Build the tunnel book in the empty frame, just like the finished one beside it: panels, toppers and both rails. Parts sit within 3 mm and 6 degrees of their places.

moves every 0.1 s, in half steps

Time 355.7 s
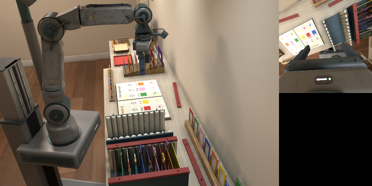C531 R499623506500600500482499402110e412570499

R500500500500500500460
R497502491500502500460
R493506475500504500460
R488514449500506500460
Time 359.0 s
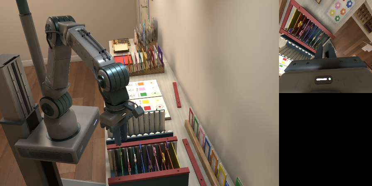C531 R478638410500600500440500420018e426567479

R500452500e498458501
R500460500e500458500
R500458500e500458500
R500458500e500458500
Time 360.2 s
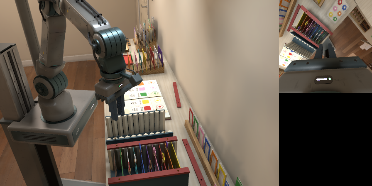C531 R478615410500600500440500420018e426542479

hold
R500496500
hold
hold
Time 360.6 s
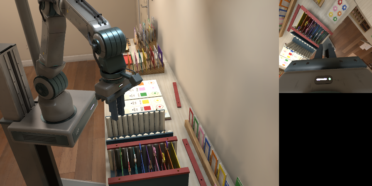C531 R478615410500600500440500420018e426542479

B500500503
B500500508
B500500516
B500500525
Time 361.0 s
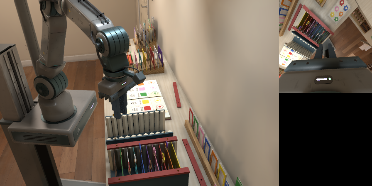C531 R479615412500600500441500419018e426542480

R501500502 B500500532
B500500538
B500500544
B500500550
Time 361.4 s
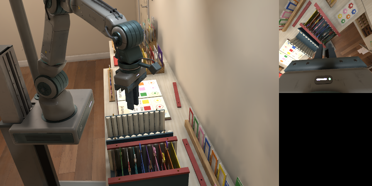C531 R490615425500600500452500412018e428542485

R501498502 B500500556
B500500561
B500500566
R500500500 B500500570
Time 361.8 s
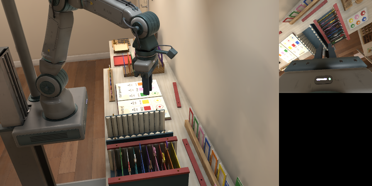C531 R502615447500600500469500405018e430542494

B500500574
B500500578
R501500502 B500500581
B500500583
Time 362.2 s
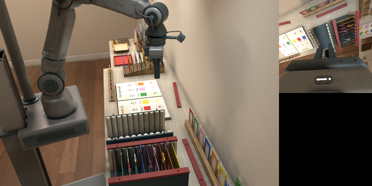C531 R511615477500600500492500400018e430542505

B500500585
B500500586
B500500587
B500500586
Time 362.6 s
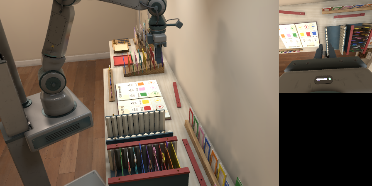C531 R513615510500600500518500402018e428542518

B500500585
B500500583
B500500581
B500500579
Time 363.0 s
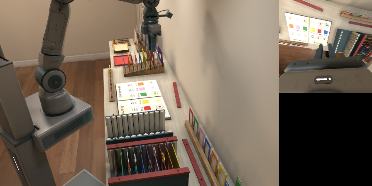C531 R507615542500600500541500409018e422542528

B500500575
B500500571
B500500566
B500500562
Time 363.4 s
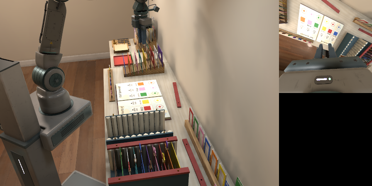C531 R495615567500600500559500419018e415542537

B500500556
R501500497 B500500550
B500500544
B500500538
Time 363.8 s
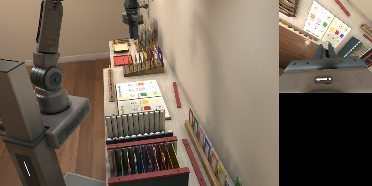C531 R484615583500600500570500429018e409542541

B500500531
B500500523
B500500516
R501500497 B500500509
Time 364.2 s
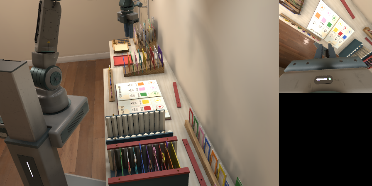C531 R479615589500600500575500433018e406542543

B502500503
R502500499 B511500500
B524500499
B538500499
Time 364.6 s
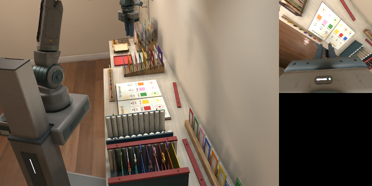C531 R480615596500600500575500434018e407542548

B549500499
B556500500
B560500500
B561500500
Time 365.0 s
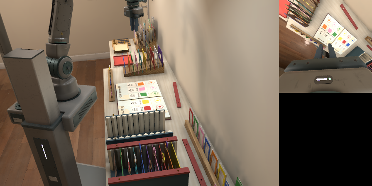C531 R487615619500600500575500434018e413542570

B558500500
B551500500
B541500500
B529500499
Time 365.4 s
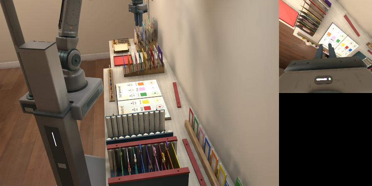C531 R492615640500600499575500434018e419542592

B515500500
hold
hold
hold
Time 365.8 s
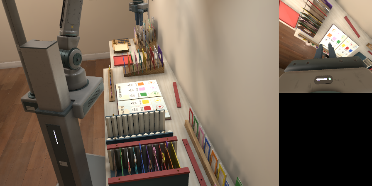C531 R493615641500600500575500434018e420542595

hold
hold
hold
R498500501500506500500
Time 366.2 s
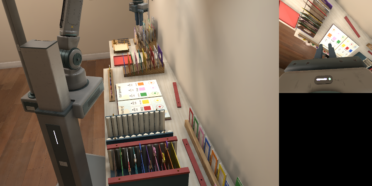C531 R493615641500600500575500434018e420542595

R495500504500512500500
R492500507500522500500
R491500510500530500500
R491500510500536500500
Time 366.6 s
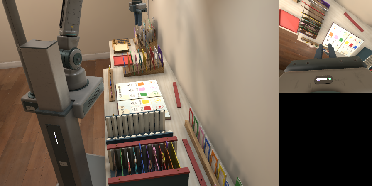C531 R491615643500600500561500421018e419542596

R490500512500536500500
R489498510500536500500
R489500510500538500500
R488500513500538500500
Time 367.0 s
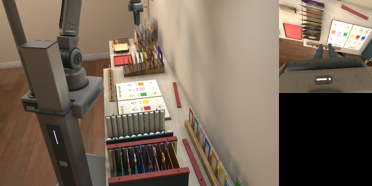C531 R489615645500600499537499407018e418542597

R488500513500536500500
R488500513500536500500
R489500510500536500500
R489500510500536500500
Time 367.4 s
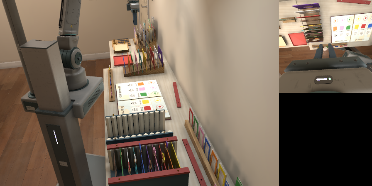C531 R486615648500600499511499401018e416542598

R489500510500538500500
R489500510500538500500
R489500510500536500500
R489500510502536499500
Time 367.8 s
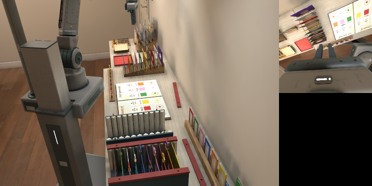C531 R484615650500600499483499402018e415542599

R490500512502536499500
R490500512500536500500
R490500512500536500500
R489502510500536500500
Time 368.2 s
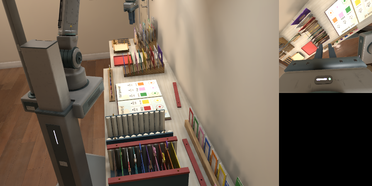C531 R481615653500600500456500410018e413542600

R487502511501536502500
R489502510501538502500
R489502510500538500500
R489504510500536500500
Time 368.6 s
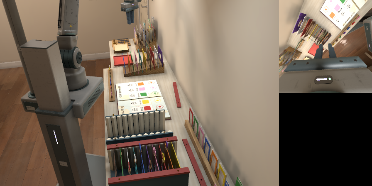C531 R479616655500600500433500426018e412542601

R491504510500534500500
R494502506500522500500
hold
hold
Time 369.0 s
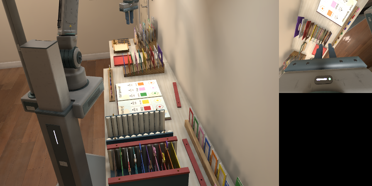C531 R478616656500600500424500435018e411543602

hold
R498502505500514500500
R493504509500530500500
R489506510500536500500
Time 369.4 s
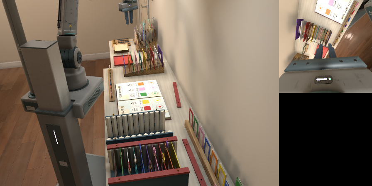C531 R477617658500600500416500446018e410543602

R489508510500538500500
R491508510500538500500
R491510510500536500500
R491510510500536500500
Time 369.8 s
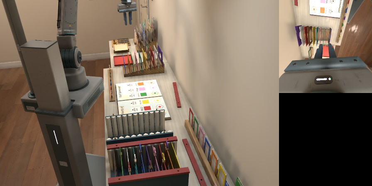C531 R474619660500600500404500472018e409543604

R489516510500534500500
R481540518500524500500
R473568527500512500500
R473590527
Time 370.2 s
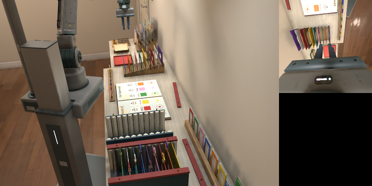C531 R470629664500600500401500487018e407545608

R478602523e493522545
R482606519
R482606519
R482606519
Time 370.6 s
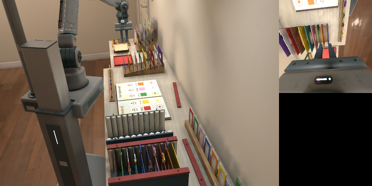C531 R466652668500600500401500486018e406551618

R483604517
R485596516
R486586514
R492566507
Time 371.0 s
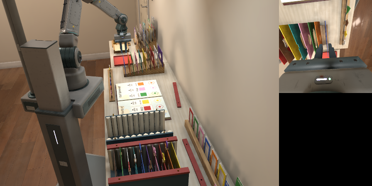C531 R462672671500600499401500486018e408558629

R497544503
R500522500
hold
hold
hold
